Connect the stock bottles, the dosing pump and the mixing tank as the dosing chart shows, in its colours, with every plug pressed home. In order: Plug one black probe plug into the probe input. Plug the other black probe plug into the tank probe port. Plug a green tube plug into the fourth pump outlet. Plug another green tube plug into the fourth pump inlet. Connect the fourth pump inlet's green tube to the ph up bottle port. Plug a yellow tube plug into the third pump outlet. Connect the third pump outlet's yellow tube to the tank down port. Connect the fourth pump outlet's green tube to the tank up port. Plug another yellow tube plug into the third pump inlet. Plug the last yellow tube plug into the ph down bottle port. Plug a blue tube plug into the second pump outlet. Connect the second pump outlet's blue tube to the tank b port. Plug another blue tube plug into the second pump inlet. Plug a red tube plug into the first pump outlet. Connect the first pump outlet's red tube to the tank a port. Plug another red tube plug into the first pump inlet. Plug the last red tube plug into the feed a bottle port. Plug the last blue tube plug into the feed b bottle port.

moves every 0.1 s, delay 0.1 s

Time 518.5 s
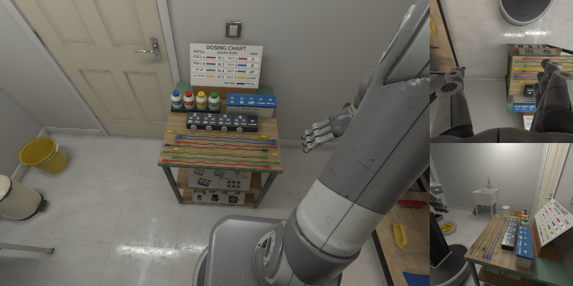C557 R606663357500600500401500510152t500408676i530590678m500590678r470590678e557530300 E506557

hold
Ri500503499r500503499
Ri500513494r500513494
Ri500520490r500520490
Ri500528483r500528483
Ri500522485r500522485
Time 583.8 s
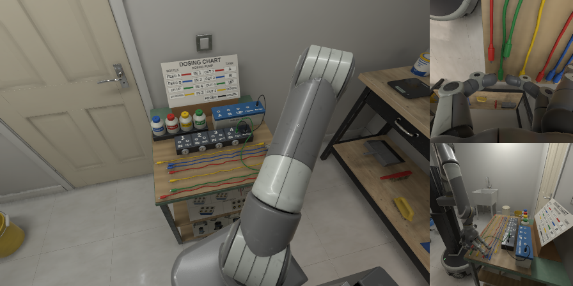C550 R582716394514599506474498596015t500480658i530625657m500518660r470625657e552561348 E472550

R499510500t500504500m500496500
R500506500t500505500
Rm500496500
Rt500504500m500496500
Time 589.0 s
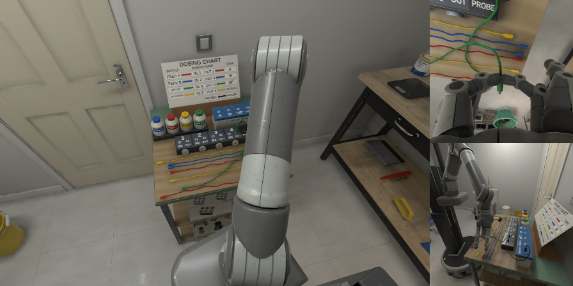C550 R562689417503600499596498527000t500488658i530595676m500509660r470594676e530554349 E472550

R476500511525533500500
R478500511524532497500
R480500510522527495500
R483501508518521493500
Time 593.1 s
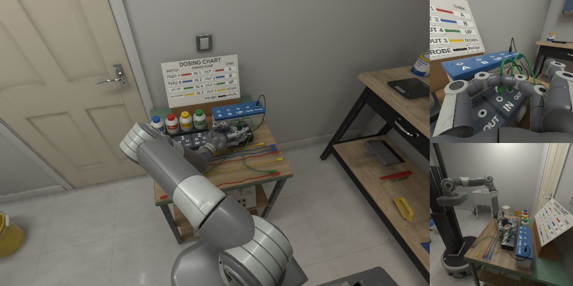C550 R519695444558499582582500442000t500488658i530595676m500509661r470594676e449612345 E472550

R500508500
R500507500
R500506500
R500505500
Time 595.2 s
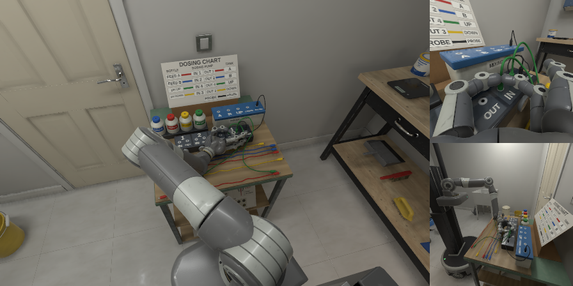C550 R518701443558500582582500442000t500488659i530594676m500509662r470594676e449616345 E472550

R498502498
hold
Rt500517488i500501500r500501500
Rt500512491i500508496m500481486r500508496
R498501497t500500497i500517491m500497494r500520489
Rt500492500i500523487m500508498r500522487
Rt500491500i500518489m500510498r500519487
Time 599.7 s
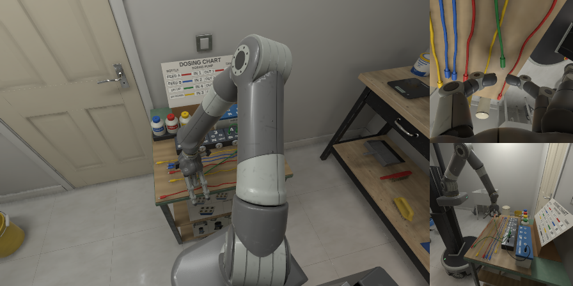C550 R468710373487599492551500414015t500479658i530624657m500518660r470622659e522557353 E472550

R513514507500494500500
R513516507500494501500
R510517505500496501500
R506514503
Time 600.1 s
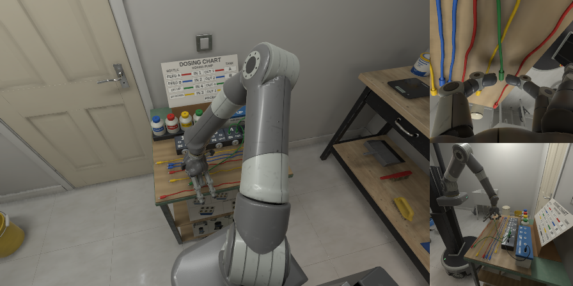C550 R474716376487599491557500418015t500479658i530624657m500518660r470622659e529563357 E472550

R502511501t500504500m500496500r500503497
R500506500t500505500m500495500
R500503499m500495500
Rt500504500m500495500r500503497
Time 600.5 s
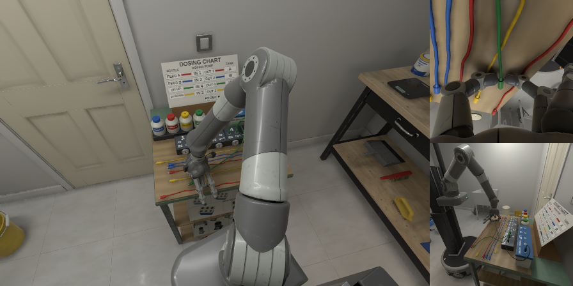C550 R475720377487599491558500419009t500483658i530624657m500515660r470622660e529567359 E472550

Rt500504500m500495500
Rm500495500
R500500500t500499500m500499500
Rt500504497i500497502m500492495r500502498
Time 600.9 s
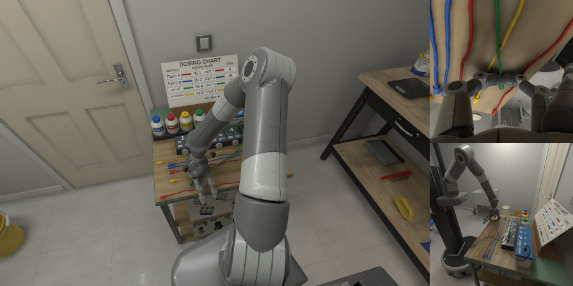C550 R475720376487599491558500418001t500486658i530624657m500510661r470621660e528567359 E472550

Rt500508495i500493506m500487492r500498502
Ri500492506r500495504
Ri500492506r500494505
Ri500492506m500489494r500494505
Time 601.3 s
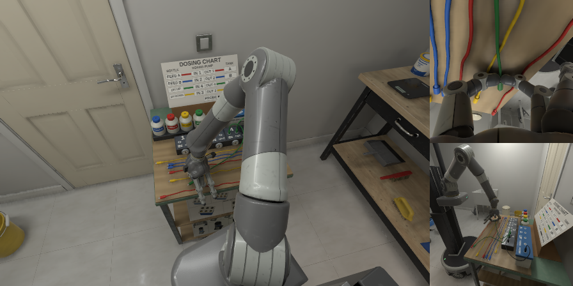C550 R475720376487599491558500418000t500486658i530617663m500509659r470617664e528567359 E472550

Ri500492505r500494505
Ri500492505
Rt500506497i500492505m500491495r500497502
Rt500503498i500494504m500495497
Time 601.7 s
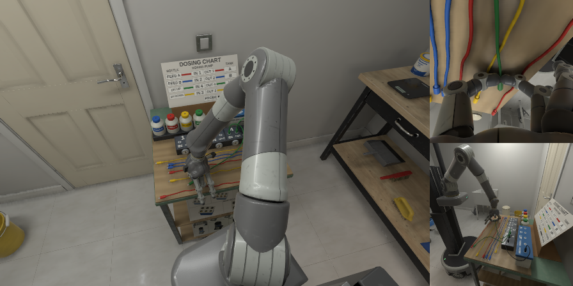C550 R475720376487599491558500418000t500486658i530608669m500509660r470610669e528567359 E472550

Ri500498501m500495498r500502499
Ri500503498r500503497
Ri500506497r500505496
R500499500i500506497r500505496
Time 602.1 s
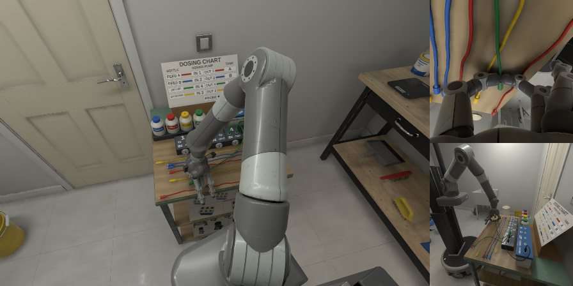C550 R475720376487599491558500418000t500486658i530607670m500509660r470610669e528567359 E472550

R500497500
R500492500
R501488500i500501499r500506495
R503486502
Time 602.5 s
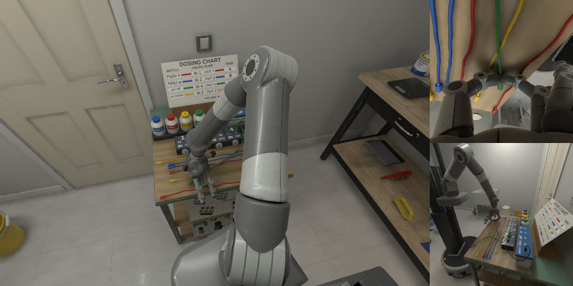C550 R475717376487599491558500418000t500486658i530611668m500509660r470612667e530565358 E472550

R504487503r500505496
R503492503i500501499
R502497502500499500500
hold
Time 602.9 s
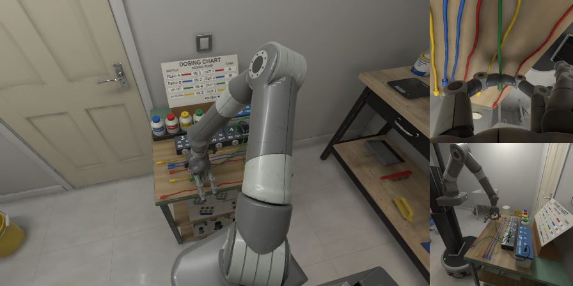C550 R476714377487599491558500419000t500486658i530611667m500509660r470613667e532563356 E472550

hold
hold
R500497502501500499500
R500493506502499497500
R499483515505498492500
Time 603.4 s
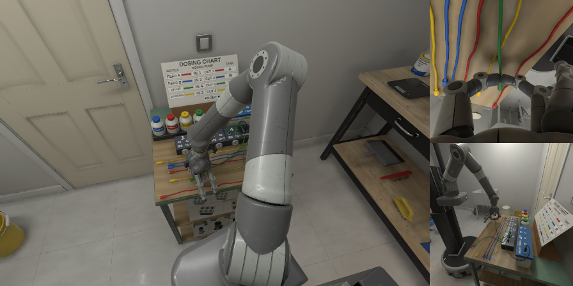C550 R476713378487599491559500419000t500486658i530612667m500509660r470613666e532562355 E472550

R499472524509496488500
R498458534514494483500t500504498m500495497
R498448542518494479500i500499501m500494496
R497442546520493477500t500505498m500493496
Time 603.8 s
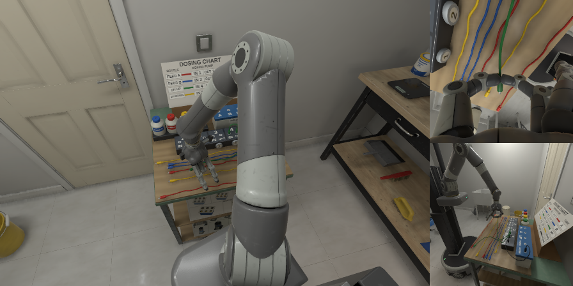C550 R477701388504600504563500423000t500486657i530612667m500508660r470613666e519552349 E472550

R498443548521493477500m500492496r500503497
R499449549522493478500t500505497m500492495
R499457548522492478500t500506497m500491495
R499472548523492478500m500490494
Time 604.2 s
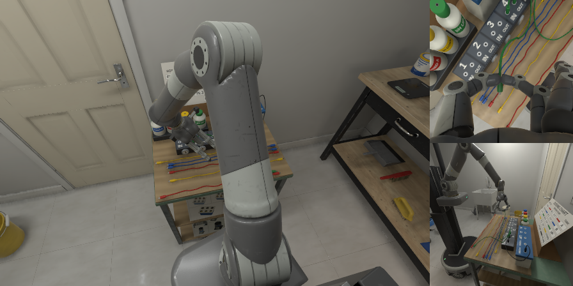C550 R477675413536585539573501431000t500487658i530611668m500508660r470612668e497544337 E472550

R499485548525493479500t500507496m500489493r500505496e462522510
R499495548526493480500i500499501m500488493e461532517
R500501549526492481500t500508496i500498501r500505496
R500504549526491482500t500508495m500487492r500504497
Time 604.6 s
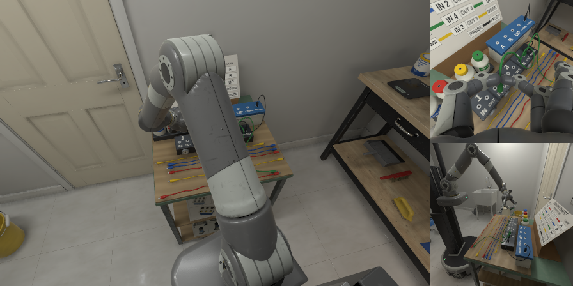C550 R477668435552552568580500439000t500487658i530611668m500508660r470611668e481557343 E472550

R500504548527491483500t500509495i500497501m500486492
R501504546526492484500i500498501m500485491
R501504543524492486500t500510494i500498502r500503498
R501505534520493489500i500498502m500484490r500502498
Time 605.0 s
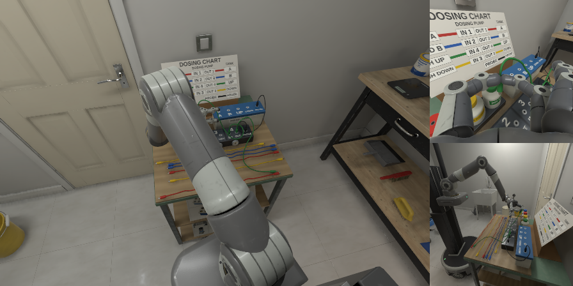C550 R478669456551510585586500449000t500487658i530607669m500508660r470612668e467581351 E472550

R501507523515495492500i500497502m500483489r500501499e491546513
R500509512508497495500t500511493
R501511505503498498500t500512493i500498501m500482488r500496503
R501508501i500497501m500481488r500495503
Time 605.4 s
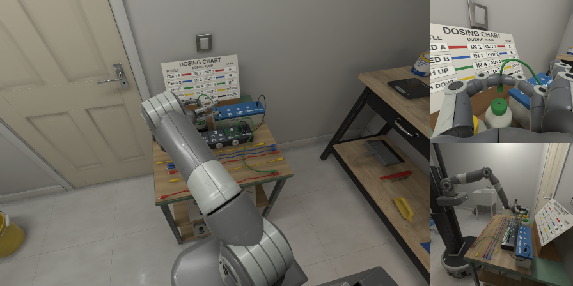C550 R478671464546491588589500453000t500487658i530605671m500508660r470613667e465594354 E472550

R500506500t500510494i500495503m500484490r500494504
Rt500507496i500493503m500488493r500495503
Ri500493503r500494504
R501500500
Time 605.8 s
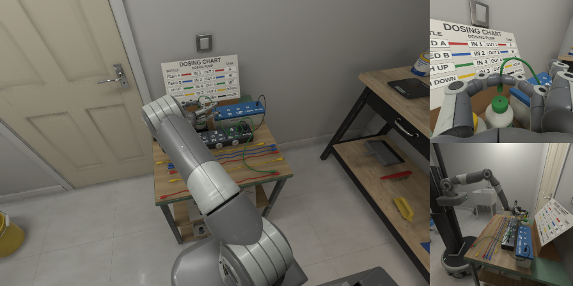C550 R478673465545490589589500454000t500488658i530600674m500508660r470607670e465597355 E472550

hold
hold
R500500500i500499501r500500499
hold
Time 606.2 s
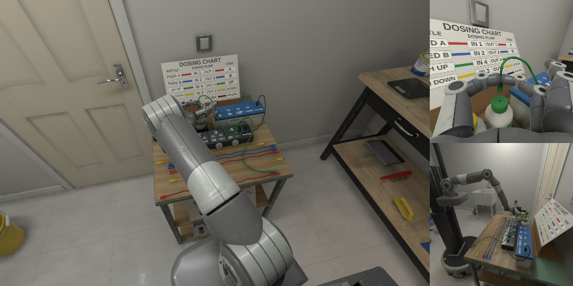C550 R478673465545490589589500455000t500487658i530595676m500508661r470603673e465596355 E472550

Rr500499500
Rr500495502
hold
Rr500494503
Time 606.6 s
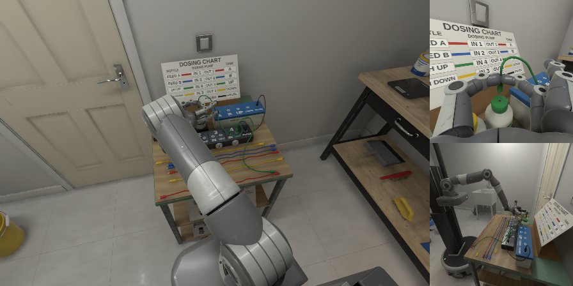C550 R478673465545490589589500455000t500487658i530594676m500508661r470599674e465596355 E472550

hold
hold
hold
hold
R500501500
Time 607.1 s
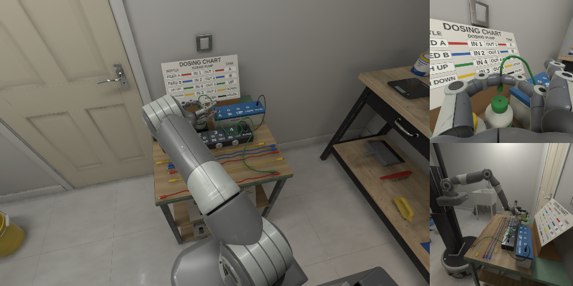C550 R478673465545490589589500455000t500487658i530594676m500508661r470596676e465596355 E472550

R501504499501501500500
R501507499
R500507500
R500506500
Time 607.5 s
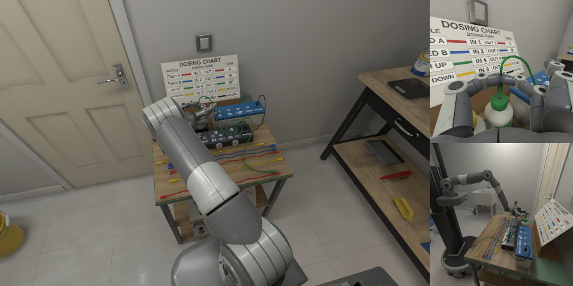C550 R478676465546489588589501454000t500487658i530594676m500508661r470596676e464599355 E472550

R500507500
R500506500
R500505500
R500504499
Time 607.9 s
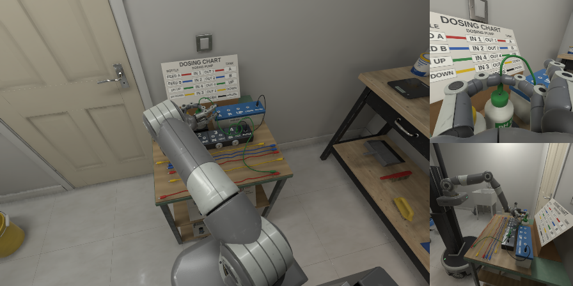C550 R478678465546489588589501454000t500487658i530594676m500508661r470596676e464601356 E472550

R500504499
Rt500509495m500485491r500499500
R499503498t500511493m500483489
R498504497t500512492m500480487
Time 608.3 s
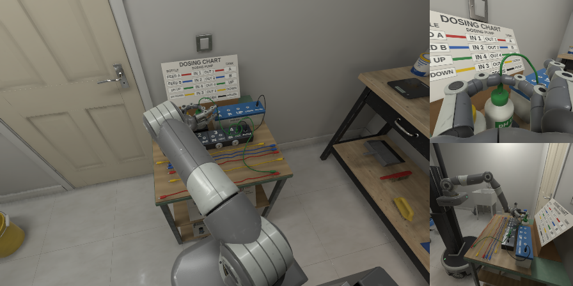C550 R478679465546489588589501454000t500488658i530594676m500508661r470595676e464602356 E472550

R498505497t500514491m500478485
R499506498t500515490m500476483
R499508498499500500500t500516489m500475481
R499510497
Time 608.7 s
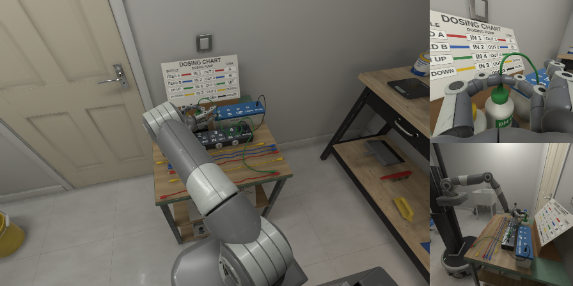C550 R478680464546488588589501454000t500488658i530594676m500508661r470595676e463603356 E472550

R498509497
R498507497
hold
hold
R499504498
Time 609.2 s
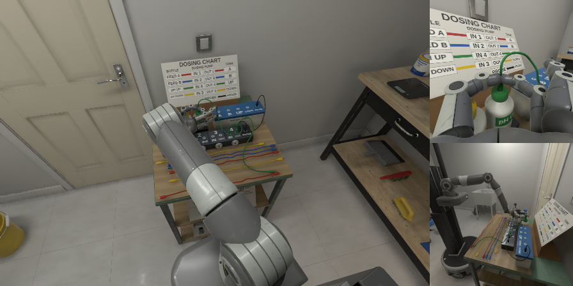C550 R477681464546488588589500454000t500488658i530594676m500508661r470595676e463604356 E472550

R498503499
R498502499
R499502499
hold
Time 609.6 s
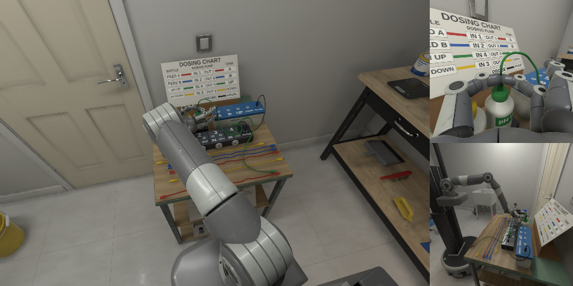C550 R477680464546488588589500454000t500488658i530594676m500508661r470595676e463604356 E472550

hold
Rt500514490i500503498m500477483r500503499
R499501499t500506495i500515492m500489491r500514493
Rt500495499i500517491m500504497r500521487
Rt500492500i500522486m500510499r500524484
R499501497t500491501i500517487m500511500r500517487
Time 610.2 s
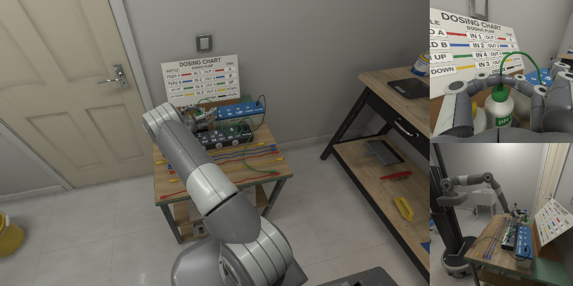C550 R478681464546489588589500454000t500486658i530609669m500510659r470610668e463603356 E472550

R498499495t500493500i500513490r500510492
R495497491t500497500m500503501r500505496
R493496485
R490495481499501500500t500501500m500499500
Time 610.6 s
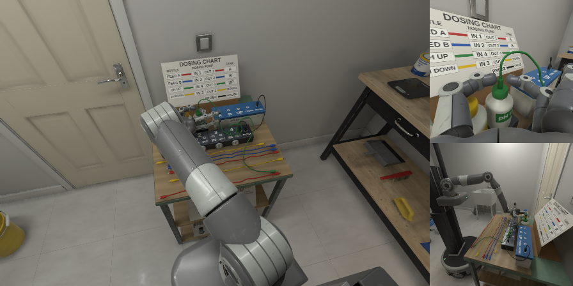C550 R476680462546489588589500454016t500479658i530624657m500519660r470623658e462602354 E472550

R489495481497502501500
R487495482493505504500
R485496482489508507500e505473495
R481497479484512511500e510470497
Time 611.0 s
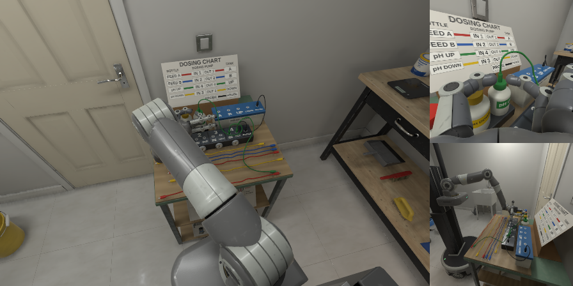C550 R472678453549495587587500451015t500480658i530625657m500518660r470625657e459595351 E472550

R479497477481515514500e513469497
R477496477479515516500
R476496476479515517500
R477496476480516519500
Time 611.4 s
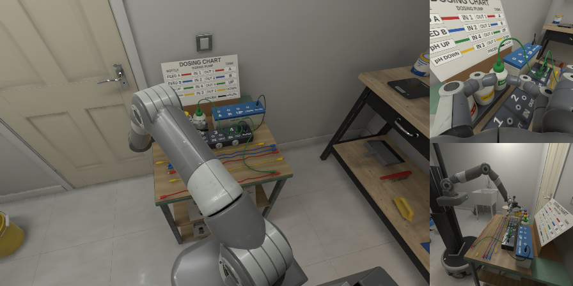C550 R461678442563533570574500433015t500480658i530625657m500518660r470625657e466579349 E472550

R477497477481516521500
R478497477483516522500
R478497477484516522500
R479498476485516523500
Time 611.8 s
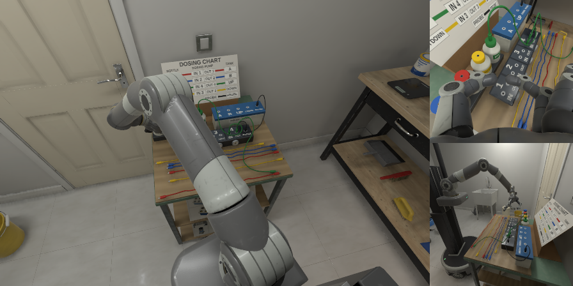C550 R452677431562564545558501419015t500480658i530625657m500518660r470625657e471574350 E472550

R480498476486516524500e528490510
R480498477487516525500e538493516
R481500477489516526500e547497520
R482505476490516526500e553501520
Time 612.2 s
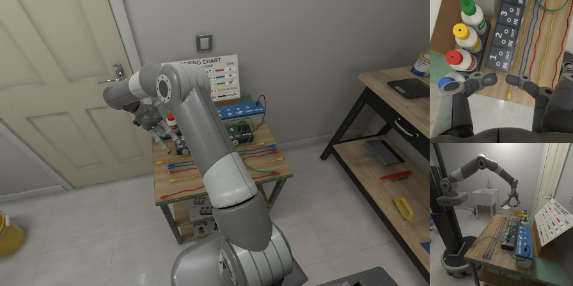C550 R442677420542589518538501407015t500480658i530625657m500518660r470625657e483570354 E472550

R482511476492516526500e557507521
R482523477494515526500e557515521
R484535478495514525500e549518518
R487543482497511520500e533520514
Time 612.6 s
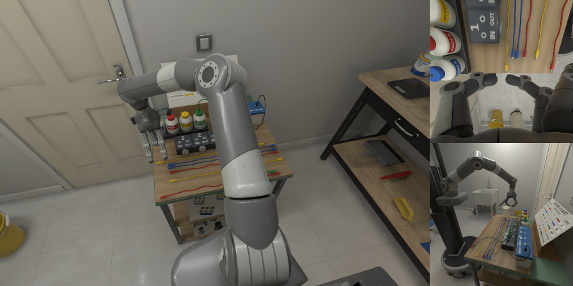C550 R432685408503600501512500401015t500480658i530625657m500518660r470625657e509575364 E472550

R491546488499507514500
R495545493499504508500
R499539498
R500527500500501502500
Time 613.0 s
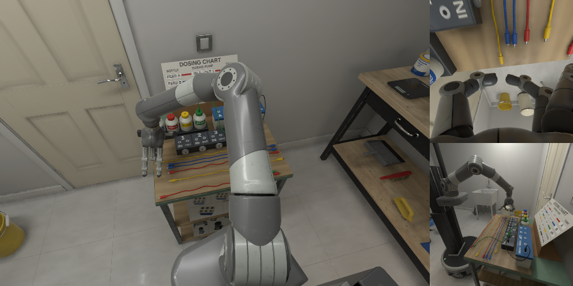C550 R428704403486599499503500400015t500480658i530625657m500518660r470625657e513584368 E472550

R500514500
R502506499
R501502500
hold
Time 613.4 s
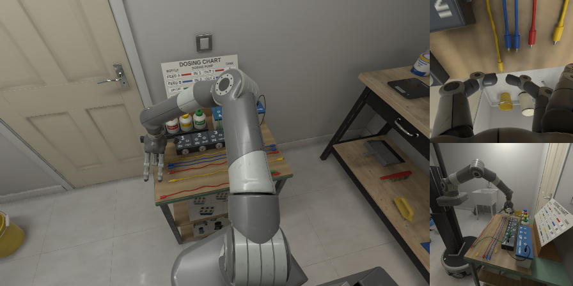C550 R428710403485599499502500400015t500480658i530625657m500518660r470625657e513586369 E472550

hold
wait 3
R502501500500499500500
R504503501499498500500
R507508502499496500500
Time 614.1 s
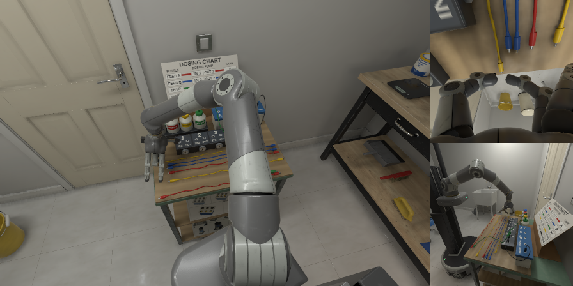C550 R428710403485599499503500400015t500480658i530625657m500518660r470625657e513586369 E472550

R508514502499495500500
R508517502499496500500
R507516502499497500500
R504514501
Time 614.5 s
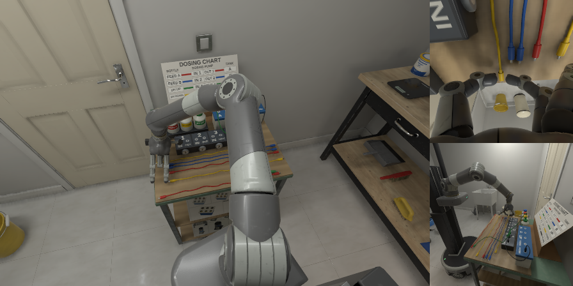C550 R432717404485599496510498401015t500480658i530625657m500518660r470625657e515593371 E472550

R502511500t500504500m500496500
R500506499m500495500
R500502500t500504500m500495500
Rt500504500m500495500
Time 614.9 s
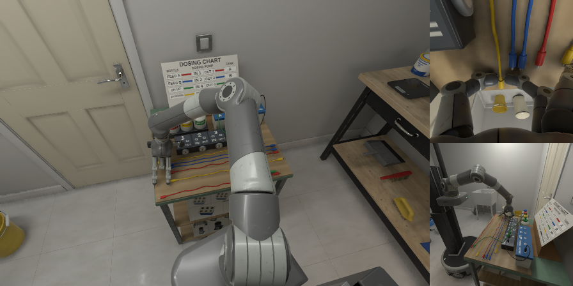C550 R432720404485599496510497401008t500483658i530625657m500515660r470625657e515594371 E472550

Rt500504500m500495500
R500500500t500504500m500495500
Rt500504500m500495500
Rt500499499m500499499
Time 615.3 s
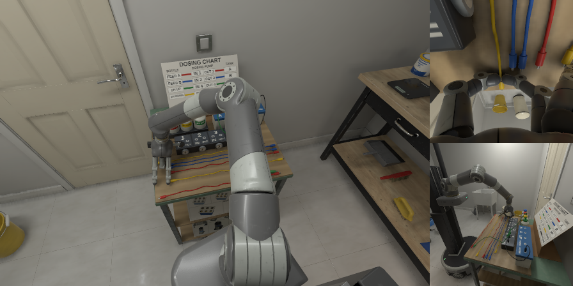C550 R432720404485599496510498401000t500487658i530625657m500510661r470625657e515595371 E472550

Rt500505497i500498501m500490494r500497503
Rt500510494i500495504m500483489r500493506
Ri500493506r500493506
Rt500510494i500492506r500492506
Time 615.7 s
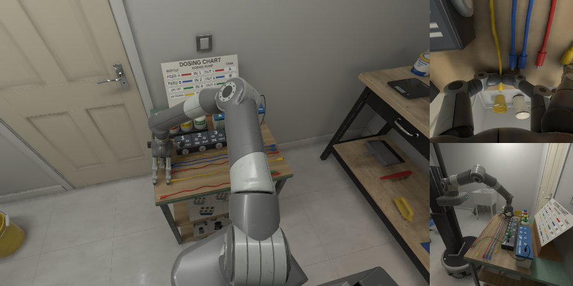C550 R432720404485599496510497401000t500487658i530622659m500509660r470621661e515595371 E472550

Rt500510494i500492506m500483489r500492506
R500501500t500511493i500492506m500482488r500492506
Ri500492506m500481488r500492505
Ri500492505r500494504
